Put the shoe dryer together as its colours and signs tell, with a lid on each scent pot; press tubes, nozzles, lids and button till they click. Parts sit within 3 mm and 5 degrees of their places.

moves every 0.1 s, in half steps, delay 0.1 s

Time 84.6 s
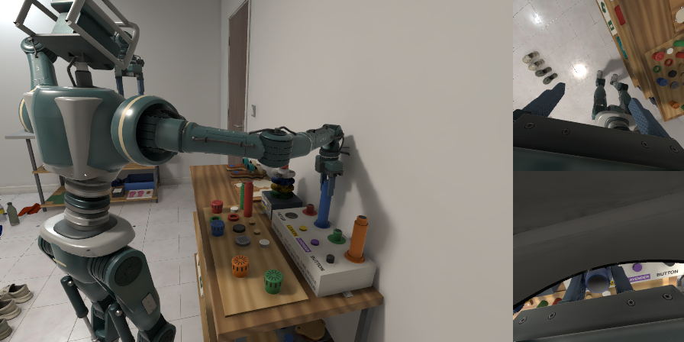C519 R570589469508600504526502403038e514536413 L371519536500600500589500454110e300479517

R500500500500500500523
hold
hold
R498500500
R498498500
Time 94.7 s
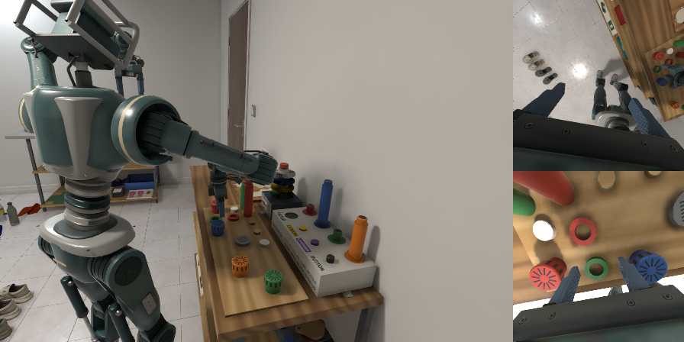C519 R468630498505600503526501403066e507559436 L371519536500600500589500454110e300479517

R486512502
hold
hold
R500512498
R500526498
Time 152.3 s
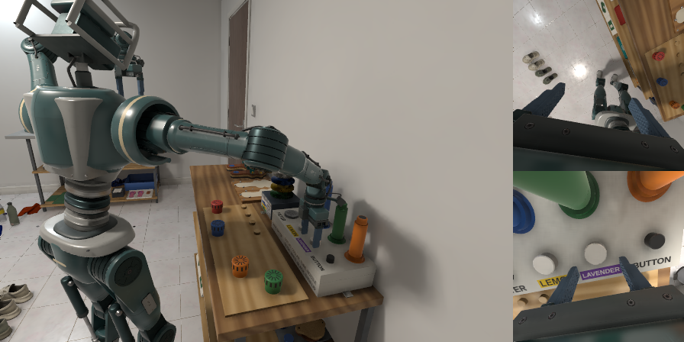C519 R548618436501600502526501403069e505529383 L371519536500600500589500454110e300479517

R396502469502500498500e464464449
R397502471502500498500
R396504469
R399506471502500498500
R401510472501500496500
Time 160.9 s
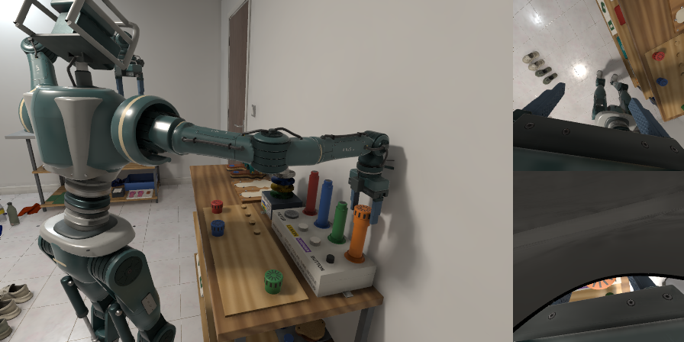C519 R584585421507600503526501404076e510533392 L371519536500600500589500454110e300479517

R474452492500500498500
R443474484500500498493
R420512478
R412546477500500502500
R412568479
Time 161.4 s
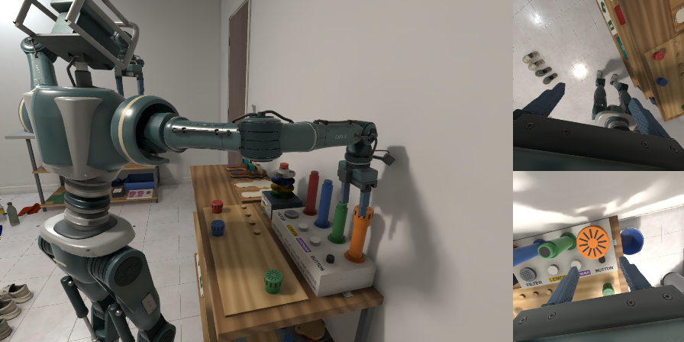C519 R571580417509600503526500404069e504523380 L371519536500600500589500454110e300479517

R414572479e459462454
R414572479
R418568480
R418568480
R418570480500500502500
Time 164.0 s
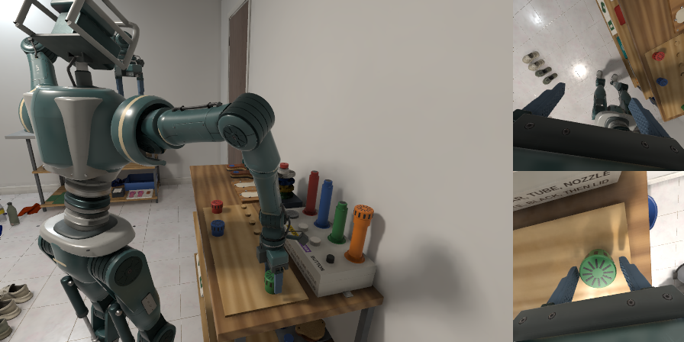C519 R519634405507600503526501403069e496514371 L371519536500600500589500454110e300479517

hold
hold
hold
hold
R500496502
R503472504e483488484
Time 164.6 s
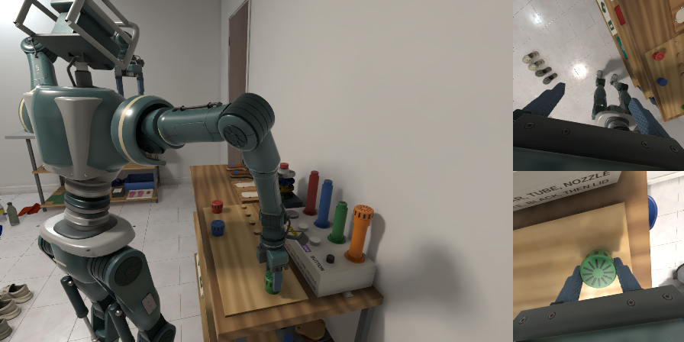C519 R519634405507600503526501403052e496514371 L371519536500600500589500454110e300479517

R509446507
R527424516
R545414530
R559416542
R568424548
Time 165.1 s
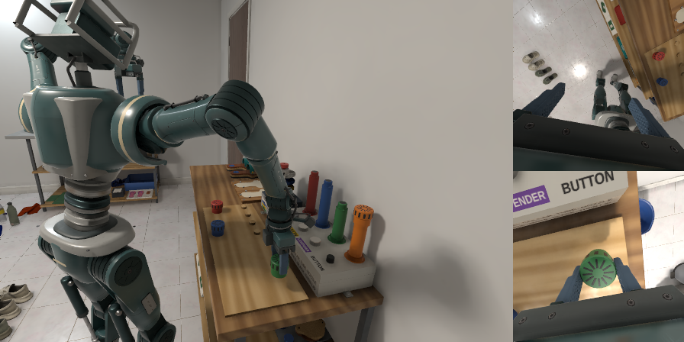C519 R524619408507600503526501403052e490509367 L371519536500600500589500454110e300479517

R572430550
R572430550
R572430550
R573428552
R572430550
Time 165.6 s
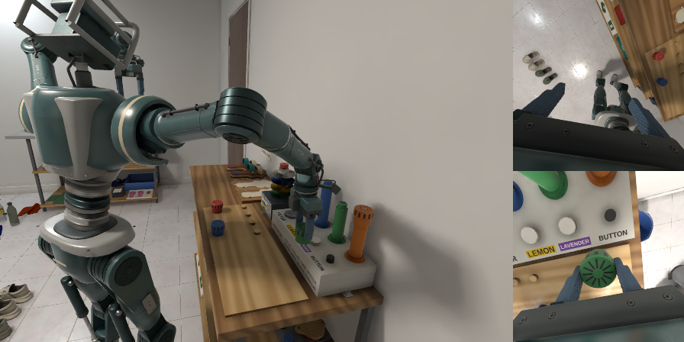C519 R543600421507600503526501404052e494512369 L371519536500600500589500454110e300479517

R572430550
R574432551
R577434553500500498500
R579450555
R579468555
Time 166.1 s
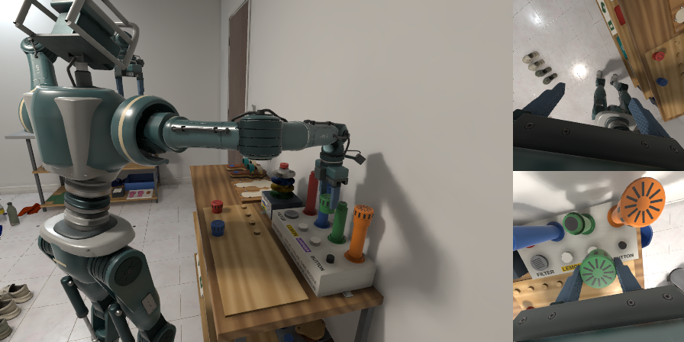C519 R562581435507600503526502404052e504524381 L371519536500600500589500454110e300479517

R566490547
R546504534
R525510516
R509512505
hold
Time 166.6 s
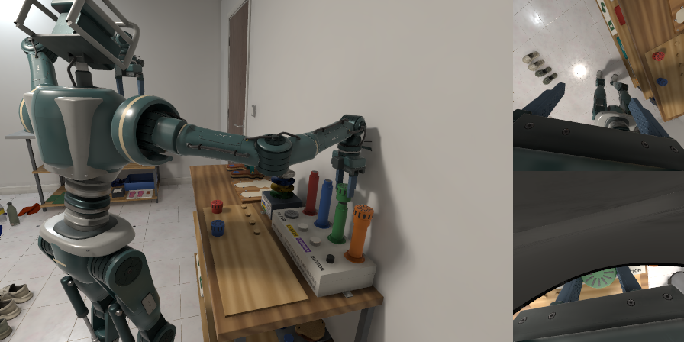C519 R577578445507600503526501404052e512537401 L371519536500600500589500454110e300479517

R500504500
hold
hold
R500502500
R498508500
R498516500
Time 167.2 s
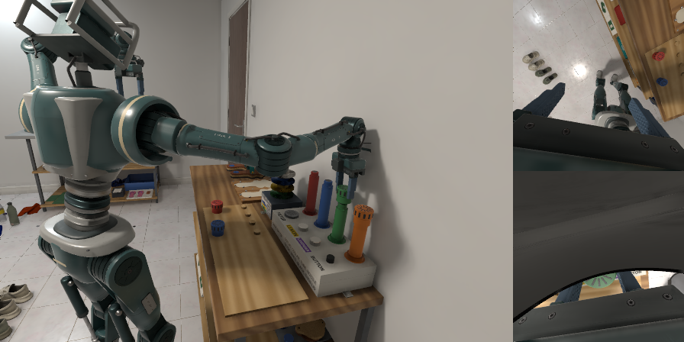C519 R577580445508600503526501404052e512538401 L371519536500600500589500454110e300479517

R500522500
R500524500
R500526500
R500532500
R500538500
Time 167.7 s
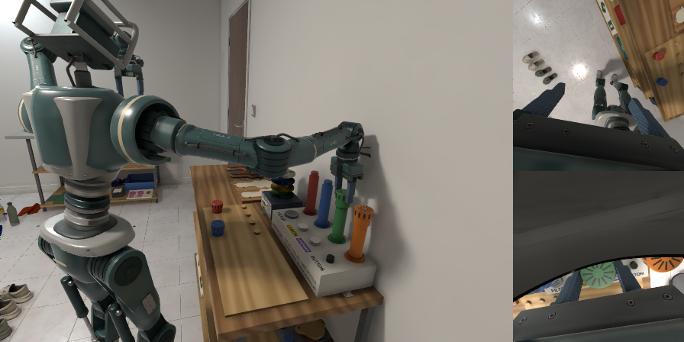C519 R576584445508600503526501403052e511538400 L370519536501600500589500454110e300479517

R500542500
R502544500
R502534500
R500518500
R500508500
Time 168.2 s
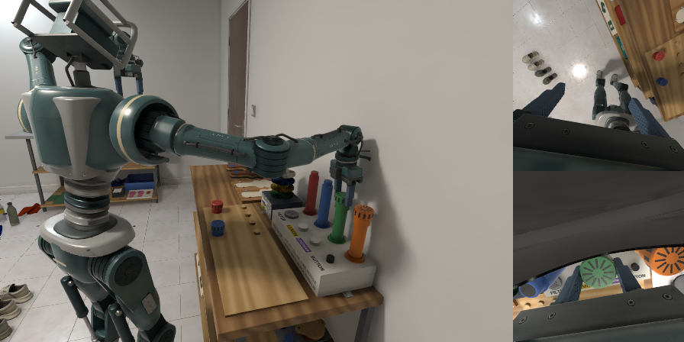C519 R576586445509600504526502403052e511539399 L370520536501600500589499454110e300479517

R500500500
R500498500
hold
hold
R500498500500500502524
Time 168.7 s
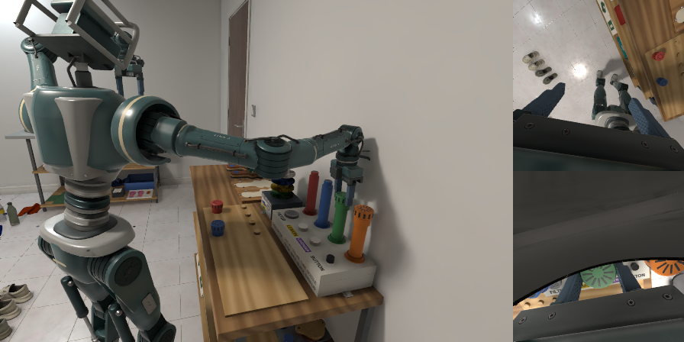C519 R576586445508600504526501403052e511539399 L371519536500600500589500454110e300479517

hold
hold
hold
hold
hold
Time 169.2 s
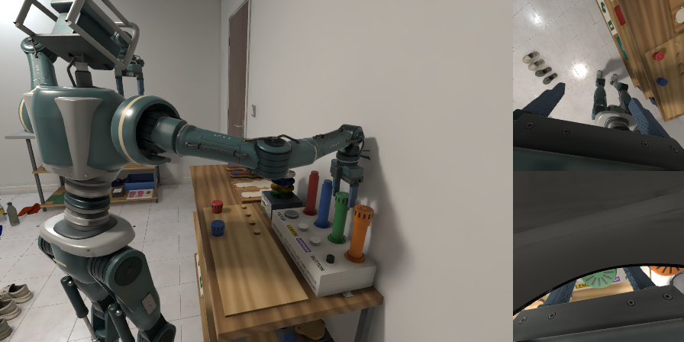C519 R576585445507600504526502403076e511539400 L371519536500600500589500454110e300479517

R500486500
R498458500e502486502
R479444507
R444450517
R414476523500500500493
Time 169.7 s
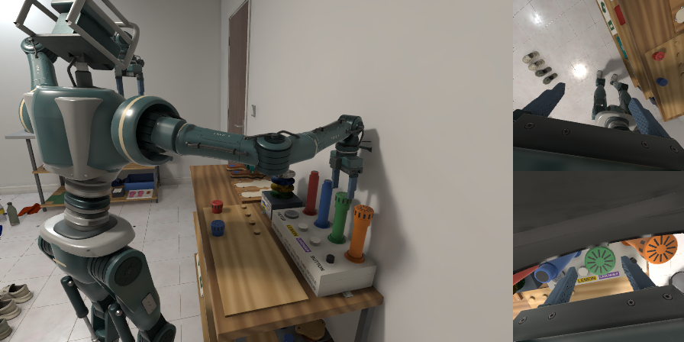C519 R573577446507600504526502403076e512536399 L371519536500600500589500454110e300479517

R401506525
R399532527
R397546530
R399552529
R401554527
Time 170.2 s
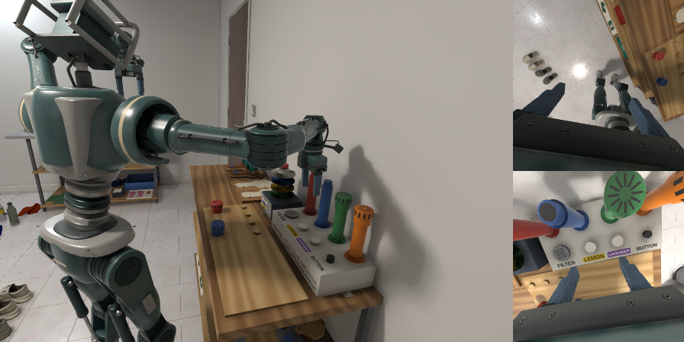C519 R548582453508600503526501403069e507529386 L371519536500600500589500454110e300479517

R403554527500500502500
R403554529
R403552529
R403552529
R401552529
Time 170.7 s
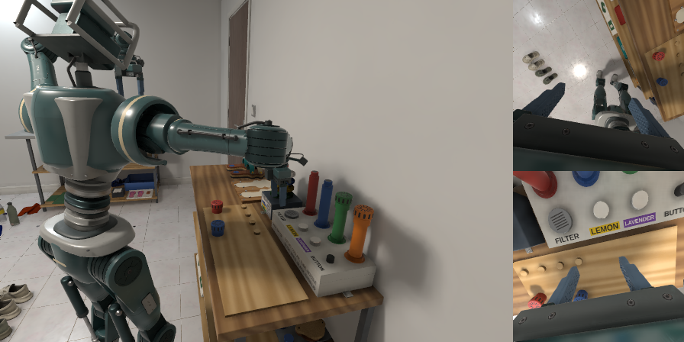C519 R522596460507600503526501403069e507528385 L371519536500600500589500454110e300479517

R403552529
R405552526
R403552527
R401552527e509558547
R403550529e506562554
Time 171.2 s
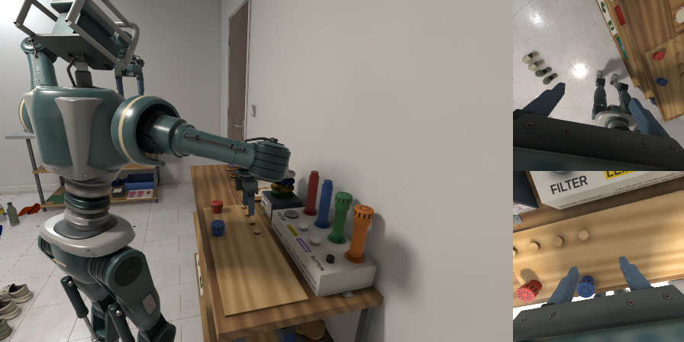C519 R496609467506600503526501403069e509539393 L371519536500600500589500454110e300479517

R405550530e501570559
R405552528e493576564
R418544522
R436532518
R459520512
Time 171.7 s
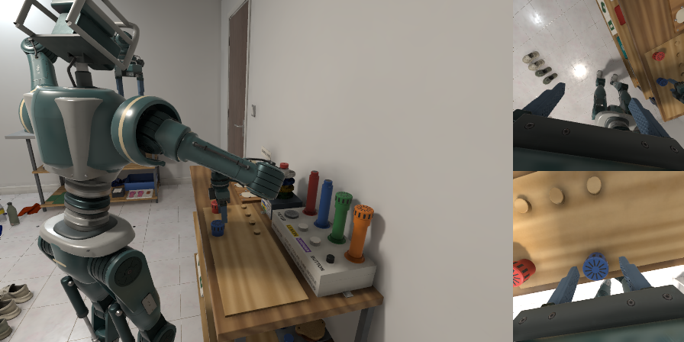C519 R473622474506600503526501403069e509557408 L371519536500600500589500454110e300479517

R482510505
hold
hold
hold
R502514500
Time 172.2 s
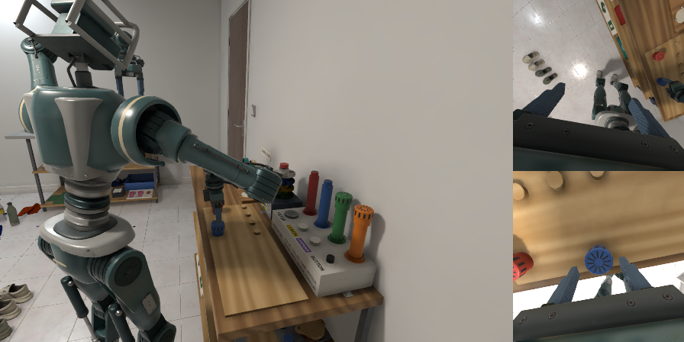C519 R469624475506600503526501403069e507561412 L371519536500600500589500454110e300479517

R502528500
R502538498
R500536500
R498532500
R500524500
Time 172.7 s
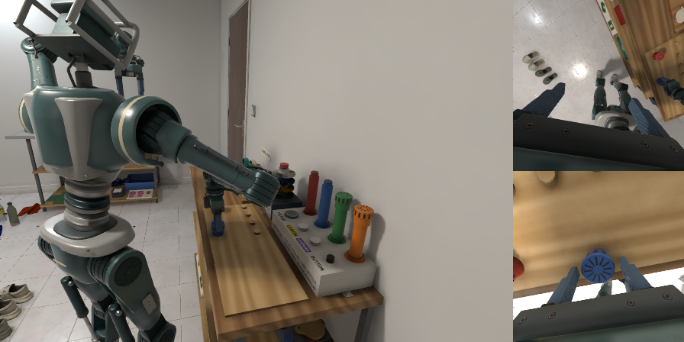C519 R469632475506600503526501403069e506564411 L371519536500600500589500454110e300479517

R500514498
hold
R500500500
R502500502500500500472
hold
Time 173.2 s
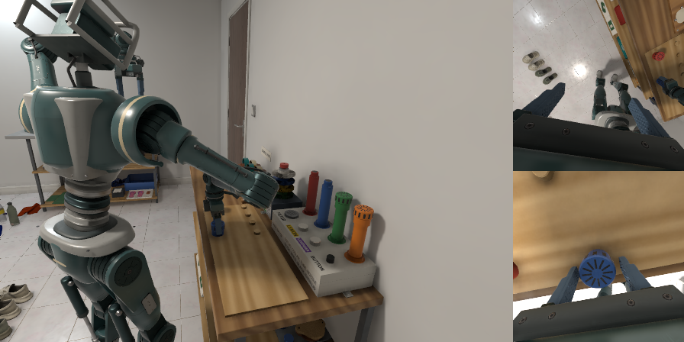C519 R469634475506600503526501403069e506565411 L371519536500600500589500454110e300479517

R500500500
hold
hold
hold
R500494500
R504474499
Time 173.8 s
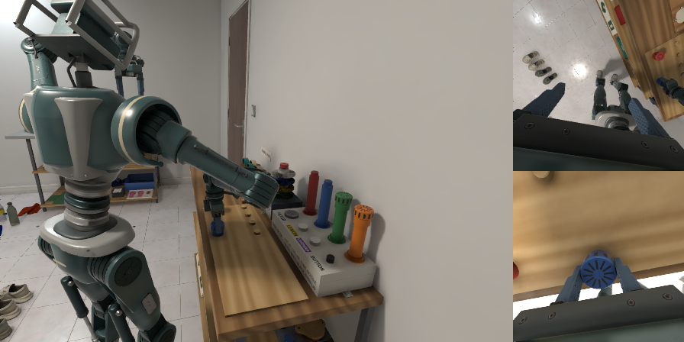C519 R469634475506600503526501403052e506565411 L371519536500600500589500454110e300479517

R512448500
R532430499
R556422498
R574428495
R588434495
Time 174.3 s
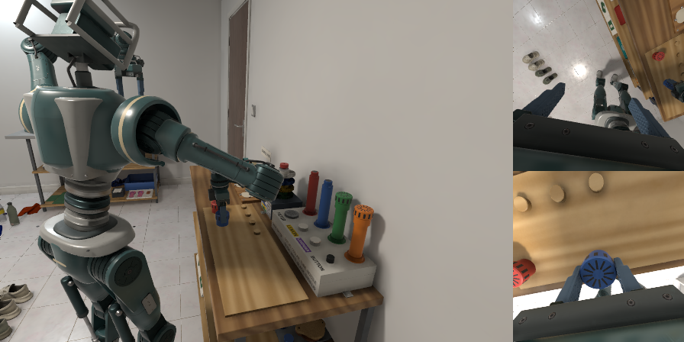C519 R476621475506600503526502403052e509557408 L371519536500600500589500454110e300479517

R592440494
R592440494
R590442495
R590442495
R590442495
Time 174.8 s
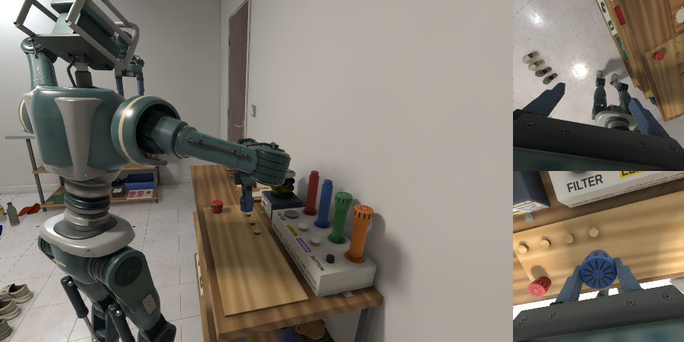C519 R499604473506600503526502403052e511542398 L371519536500600500589500454110e300479517

R592440494
R592440494
R590442495
R592442494
R592442496
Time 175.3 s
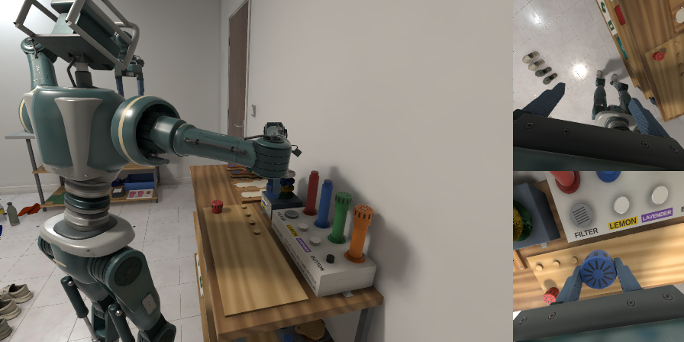C519 R523588472506600503526502403052e510537395 L371519536500600500589500454110e300479517

R590442495e508498527
R590442495
R592442494
R594448496
R598462495
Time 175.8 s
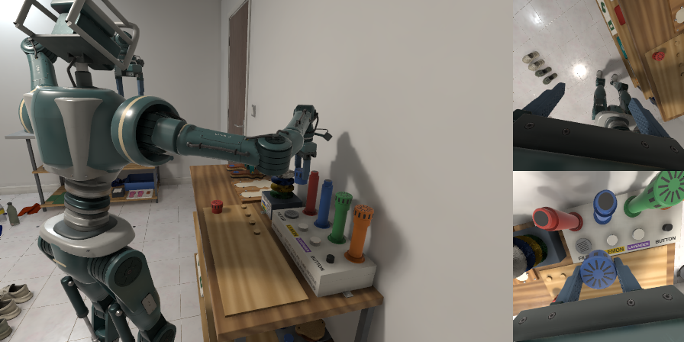C519 R548573470506600504526502403052e512537403 L371519536500600500589500454110e300479517

R594478496
R574496497
R552506496
R526512498
R510512500
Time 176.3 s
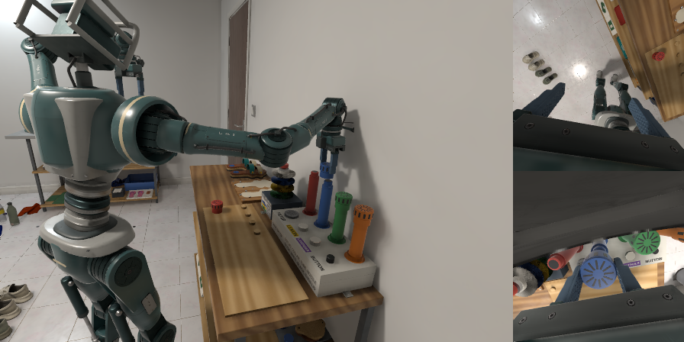C519 R569568469506600504526502403052e514537417 L371519536500600500589500454110e300479517

R502508502
R500504500
hold
hold
R500502500
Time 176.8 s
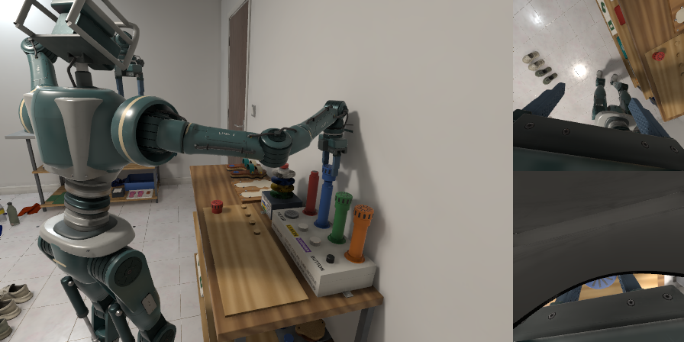C519 R570570469507600503526502403052e514537418 L371519536500600500589500454110e300479517

R500508500
R500516500
R500522500
R500524500
R500526500
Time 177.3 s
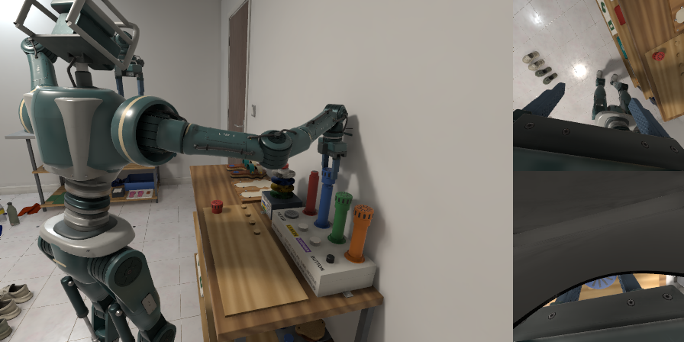C519 R570573469507600504526502403052e514538417 L371519536500600500589500454110e300479517

R500530500
R500532500
R500538500
R500538500
R500530500
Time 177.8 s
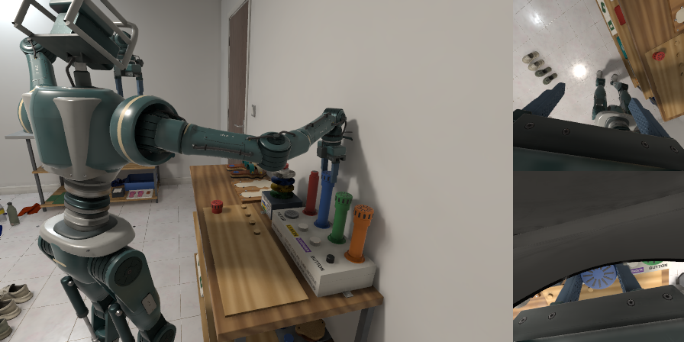C519 R570576469508600504526502403052e514539416 L370519536501600500589500454110e300479517

R500518500
R500508500
R500500500
R500498500
hold
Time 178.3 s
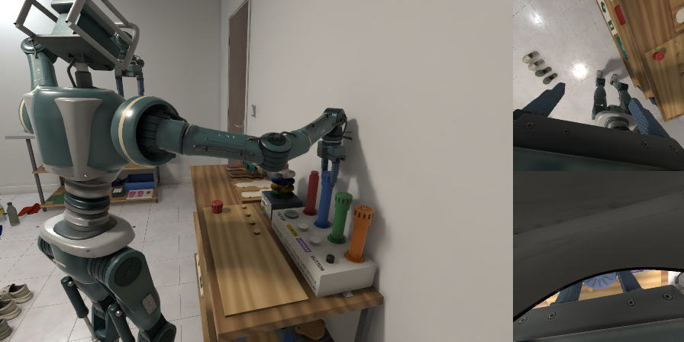C519 R570576469507600504526502403052e514540416 L371519536500600500589500454110e300480517

hold
hold
R500498500498500500524
hold
hold
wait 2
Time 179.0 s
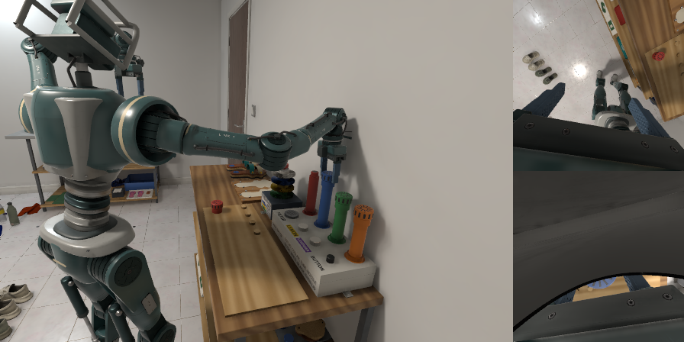C519 R570576469507600503526501403072e514539417 L371519536500600500589500454110e300479517

hold
R498486500
R498460500
R479444511
R445448526e501488494
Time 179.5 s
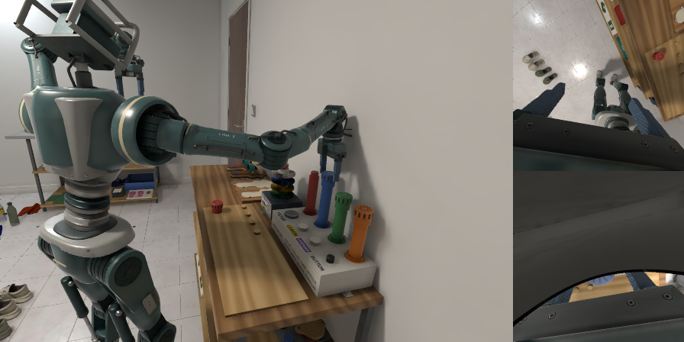C519 R570572469507600503526501403076e514538418 L371519536500600500589500454110e300479517

R419472540500500500493e500498484
R406504545e499508480
R404532545
R408546544
R410554544
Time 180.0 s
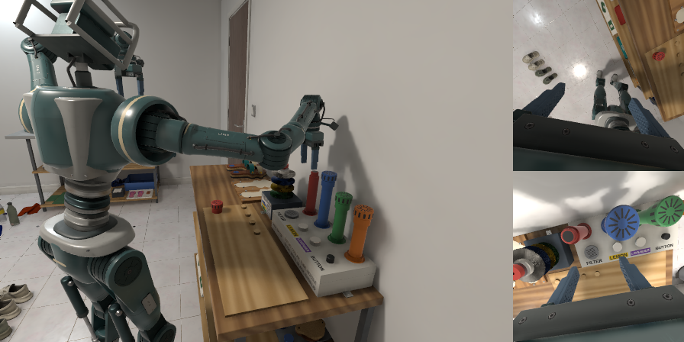C519 R550568478507600503526501403069e514539414 L371519536500600500589500454110e300479517

R410558544
R412558544
R412558544
R413558543
R413556541
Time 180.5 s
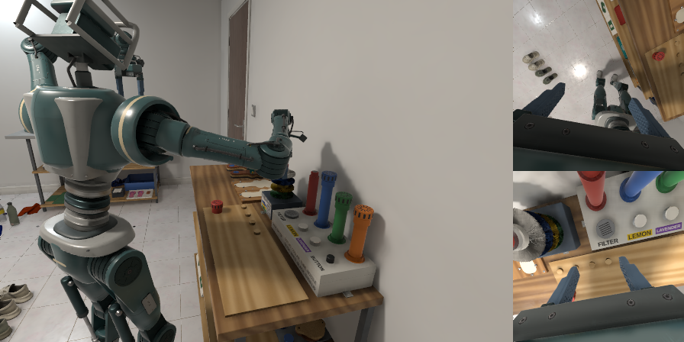C519 R526582490507600503526501403069e513546416 L371519536500600500589500454110e300479517

R411558542
R413558541
R412558544e486532545
R413556543
R412556544
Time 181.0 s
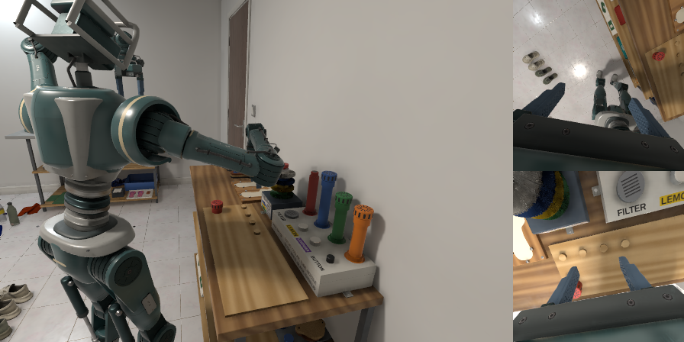C519 R503598501506600503526501403069e510555426 L371519536500600500589500454110e300479517

R411558542
R413556541
R413558541
R413556543
R415556541
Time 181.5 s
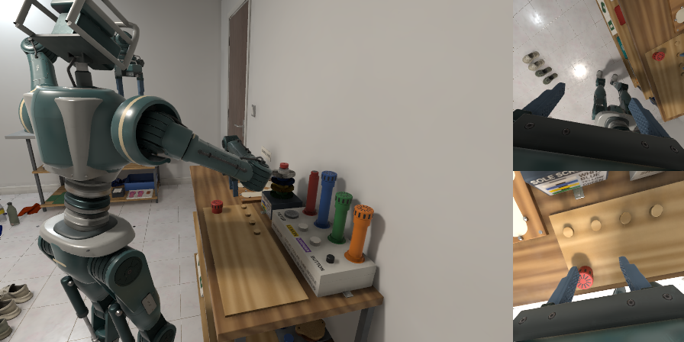C519 R480613512506600502526501403069e502566441 L371519536500600500589500454110e300479517

R424548536
R443536527
R464522518
R485510508
hold
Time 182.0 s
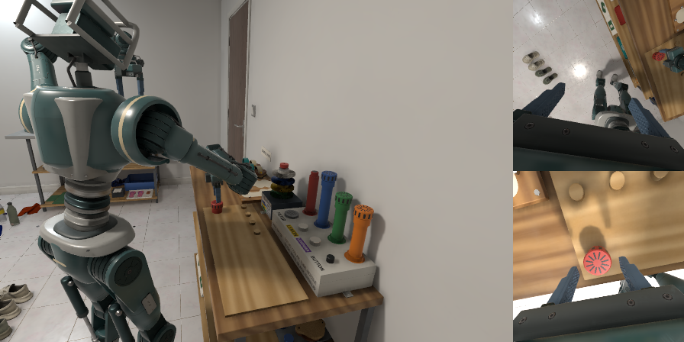C519 R463624521505600502526501403069e492573452 L371519536500600500589500454110e300479517

hold
hold
R502514498e504498497
R502528498
R504536499
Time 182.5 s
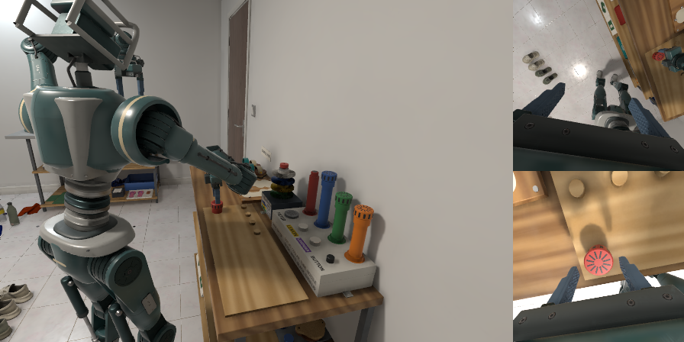C519 R462626521505600502526501403069e492573452 L371519536500600500589500454110e300479517

R502536500
R500532500
R498526500
R500514500
hold
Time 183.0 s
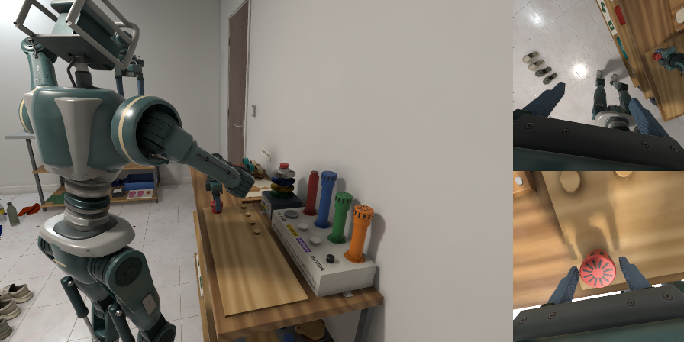C519 R463634521505600502526501403069e490576451 L371519536500600500589500454110e300479517

hold
R500500500500500500472
hold
hold
hold
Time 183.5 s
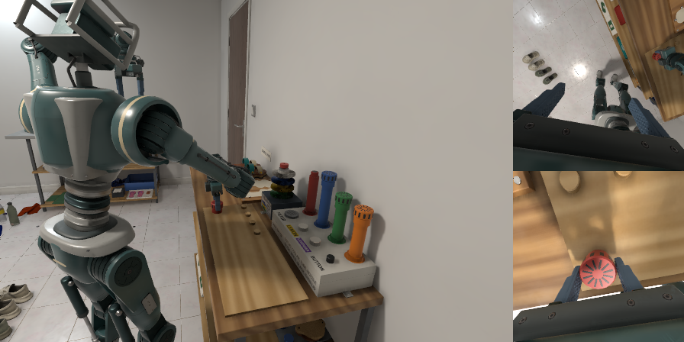C519 R463634521505600502526501403053e490576451 L371519536500600500589500454110e300479517

hold
hold
R502486500
R506460499
R521434495
R545422487
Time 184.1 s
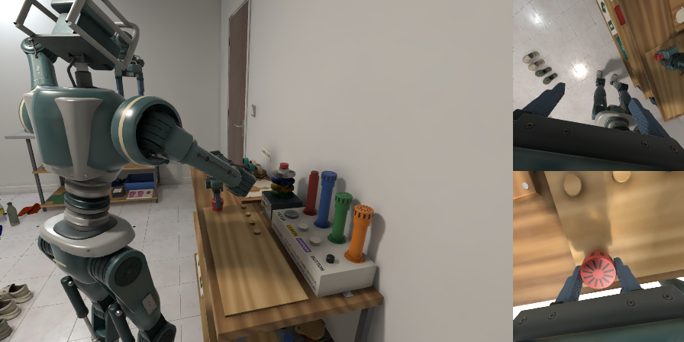C519 R464629521505600503526501403052e491575451 L371519536500600500589500454110e300479517

R568422482500500500500
R584430477e545454463
R589438474
R591440474
R591442474
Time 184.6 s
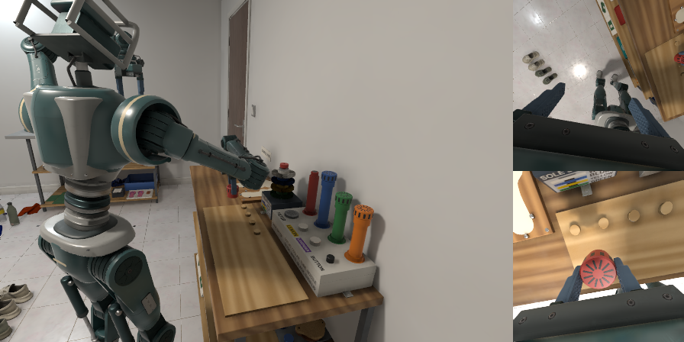C519 R483610515505600503526501403052e501565443 L371519536500600500589500454110e300479517

R591442474
R589442476
R591440476
R591440474
R591440474
